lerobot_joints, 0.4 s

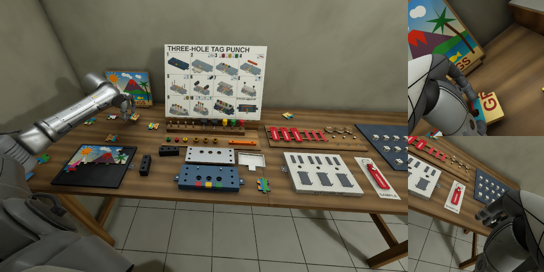R joints 49 116 -53 118 -79 42 -165, 479 -427 1049, 0 0 -100, 99 14 0, 104, tips 9 -10 133, 25 112 135, 7 113 135, -11 113 131. L joints 11 71 -6 90 55 -61 29, 595 678 878, 1 -1 -100, -94 -34 0, 20, tips 15 -25 122, 17 -74 124, 7 -48 68, -11 -46 61. Torso joints 677. Base. Head 28 42. Camera 129 40 1383, 66 35 -67, 47 -89 0
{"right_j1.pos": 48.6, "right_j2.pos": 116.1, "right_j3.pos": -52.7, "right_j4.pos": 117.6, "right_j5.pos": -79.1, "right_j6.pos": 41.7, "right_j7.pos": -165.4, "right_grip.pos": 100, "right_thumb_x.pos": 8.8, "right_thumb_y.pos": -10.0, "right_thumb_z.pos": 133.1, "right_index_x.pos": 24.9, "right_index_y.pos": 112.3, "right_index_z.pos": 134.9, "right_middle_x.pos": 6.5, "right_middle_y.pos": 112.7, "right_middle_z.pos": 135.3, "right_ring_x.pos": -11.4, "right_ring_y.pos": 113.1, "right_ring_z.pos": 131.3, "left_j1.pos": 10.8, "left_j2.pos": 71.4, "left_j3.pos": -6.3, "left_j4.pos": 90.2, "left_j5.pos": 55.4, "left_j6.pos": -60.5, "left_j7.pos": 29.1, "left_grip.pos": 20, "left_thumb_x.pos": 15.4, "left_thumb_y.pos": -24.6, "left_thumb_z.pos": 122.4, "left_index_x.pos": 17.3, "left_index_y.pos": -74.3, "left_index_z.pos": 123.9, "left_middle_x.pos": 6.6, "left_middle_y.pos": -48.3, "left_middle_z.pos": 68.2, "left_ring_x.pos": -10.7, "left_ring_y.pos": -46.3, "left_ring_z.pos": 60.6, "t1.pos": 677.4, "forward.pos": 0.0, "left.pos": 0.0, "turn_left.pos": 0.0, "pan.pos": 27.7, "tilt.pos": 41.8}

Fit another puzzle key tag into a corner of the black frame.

{"right_j1.pos": 48.6, "right_j2.pos": 115.8, "right_j3.pos": -52.6, "right_j4.pos": 117.5, "right_j5.pos": -79.4, "right_j6.pos": 42.0, "right_j7.pos": -165.2, "right_grip.pos": 100, "right_thumb_x.pos": 8.8, "right_thumb_y.pos": -9.9, "right_thumb_z.pos": 133.1, "right_index_x.pos": 24.9, "right_index_y.pos": 112.2, "right_index_z.pos": 134.9, "right_middle_x.pos": 6.5, "right_middle_y.pos": 112.7, "right_middle_z.pos": 135.4, "right_ring_x.pos": -11.4, "right_ring_y.pos": 113.0, "right_ring_z.pos": 131.4, "left_j1.pos": -14.0, "left_j2.pos": 77.6, "left_j3.pos": 13.4, "left_j4.pos": 97.3, "left_j5.pos": 86.1, "left_j6.pos": -54.5, "left_j7.pos": -6.8, "left_grip.pos": 5, "left_thumb_x.pos": 15.4, "left_thumb_y.pos": -35.6, "left_thumb_z.pos": 119.5, "left_index_x.pos": 18.8, "left_index_y.pos": -63.4, "left_index_z.pos": 119.9, "left_middle_x.pos": 6.6, "left_middle_y.pos": -48.3, "left_middle_z.pos": 68.1, "left_ring_x.pos": -10.6, "left_ring_y.pos": -46.0, "left_ring_z.pos": 61.3, "t1.pos": 677.4, "forward.pos": 0.0, "left.pos": 0.0, "turn_left.pos": 0.0, "pan.pos": 27.7, "tilt.pos": 41.8}
